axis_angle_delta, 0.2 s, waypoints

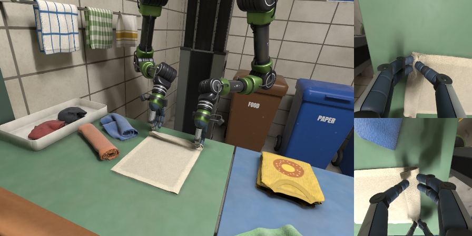R 296 -79 854, 3 0 -100, -100 0 -3, 15, tips 0 -17 146, 12 15 146, -12 16 147. L 295 124 827, 2 0 -100, 100 0 2, 1, tips 0 12 147, 12 -6 147, -12 -6 147. Base. Camera 1011 264 1273, -86 -29 -43, -36 93 8

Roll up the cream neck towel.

right position: -0.4 0.0 -0.2; rotation: 0.04 -1.00 0.00 3.5; gripper: 2.4; thumb: 0.0 -0.7 0.0; index: 0.0 0.6 0.0; middle: 0.0 0.6 0.0
left position: 0.0 0.0 -0.1; gripper: 0.0; thumb: 0.0 -1.6 -0.7; index: 0.0 1.1 -0.5; middle: 0.0 1.0 -0.5
base: 0.0 0.0 0.0
